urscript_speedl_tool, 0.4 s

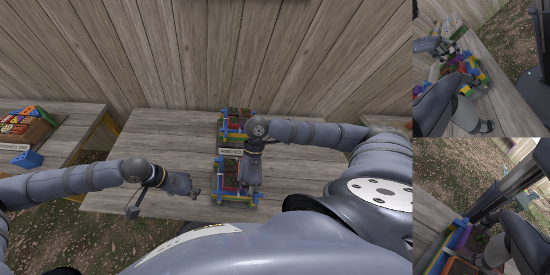R 162 527 167, -1 100 1, -7 1 -100, 51, tips 16 13 124, 24 79 125, 7 79 126, -10 43 56, -22 42 51. L -87 548 124, 0 100 1, -100 0 8, 69, tips 15 -5 124, 24 -88 125, 6 -88 125, -10 -40 66, -21 -39 60. Base. Camera 700, 0 82 58, 100 0 0

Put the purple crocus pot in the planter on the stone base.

speedl(in_tool([0.001, 0.000, 0.028, 0.00, 0.00, 0.00]), a=5) # right
rq_move(159) # right
set_thumb([0.000, 0.000, 0.000]) # right
set_index([0.000, 0.000, 0.000]) # right
set_middle([0.000, 0.000, 0.000]) # right
set_ring([0.000, 0.000, 0.000]) # right
set_little([0.000, 0.000, 0.000]) # right
speedl(in_tool([0.000, 0.000, 0.000, 0.00, 0.00, 0.00]), a=5) # left
rq_move(71) # left
set_thumb([0.000, 0.000, 0.000]) # left
set_index([0.000, 0.000, 0.000]) # left
set_middle([0.000, 0.000, 0.000]) # left
set_ring([0.000, 0.000, 0.000]) # left
set_little([0.000, 0.000, 0.000]) # left
set_base([0.000, 0.000, 0.000])
